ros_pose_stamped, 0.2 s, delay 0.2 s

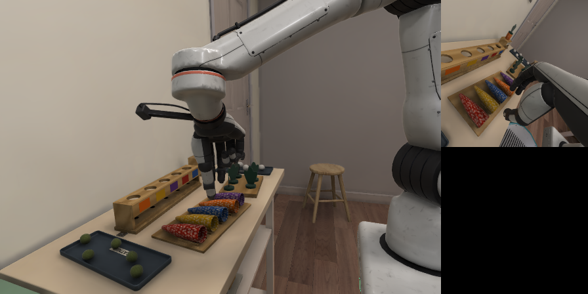R 510 101 901, 3 -14 -99, 29 -95 14, 54, tips 22 29 177, 34 104 178, 9 104 178, -14 57 94, -30 55 85. Base. Camera 227 621 1103, 44 -88 -19, -90 -44 -4
pose: {position: {x: 0.5105, y: 0.1014, z: 0.9008}, orientation: {x: 0.986, y: 0.149, z: 0.004, w: 0.070}}
gripper: {position: 0.0536}
thumb: {thumb_x: 0.0216, thumb_y: 0.0290, thumb_z: 0.1771}
index: {index_x: 0.0338, index_y: 0.1038, index_z: 0.1779}
middle: {middle_x: 0.0090, middle_y: 0.1040, middle_z: 0.1777}
ring: {ring_x: -0.0139, ring_y: 0.0569, ring_z: 0.0940}
little: {little_x: -0.0299, little_y: 0.0554, little_z: 0.0845}
base: {forward: 0.0000, left: 0.0000, turn_left: 0.000}

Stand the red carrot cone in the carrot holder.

pose: {position: {x: 0.5358, y: 0.1484, z: 0.8647}, orientation: {x: 0.981, y: 0.068, z: 0.081, w: 0.163}}
index: {index_x: 0.0337, index_y: 0.1043, index_z: 0.1776}
middle: {middle_x: 0.0088, middle_y: 0.1037, middle_z: 0.1774}
ring: {ring_x: -0.0147, ring_y: 0.0570, ring_z: 0.0941}
little: {little_x: -0.0295, little_y: 0.0554, little_z: 0.0843}
